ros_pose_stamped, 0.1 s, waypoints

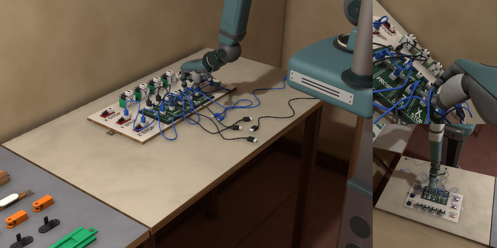R 625 93 66, 23 -1 -97, 96 19 23, 1, tips 14 35 125, 16 58 126, 7 44 65. Base. Camera -654 1175 867, 67 -56 -49, -64 -76 -1
pose: {position: {x: 0.6254, y: 0.0931, z: 0.0657}, orientation: {x: 0.633, y: 0.765, z: 0.071, w: 0.092}}
gripper: {position: 0.0008}
thumb: {thumb_x: 0.0138, thumb_y: 0.0352, thumb_z: 0.1247}
index: {index_x: 0.0157, index_y: 0.0579, index_z: 0.1265}
middle: {middle_x: 0.0069, middle_y: 0.0440, middle_z: 0.0652}
base: {forward: 0.0000, left: 0.0000, turn_left: 0.000}

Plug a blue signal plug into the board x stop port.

pose: {position: {x: 0.6238, y: 0.0944, z: 0.0657}, orientation: {x: 0.646, y: 0.754, z: 0.086, w: 0.082}}
gripper: {position: 0.0001}
thumb: {thumb_x: 0.0155, thumb_y: 0.0428, thumb_z: 0.1225}
index: {index_x: 0.0168, index_y: 0.0498, index_z: 0.1242}
middle: {middle_x: 0.0067, middle_y: 0.0446, middle_z: 0.0645}
base: {forward: 0.0000, left: 0.0000, turn_left: -0.001}
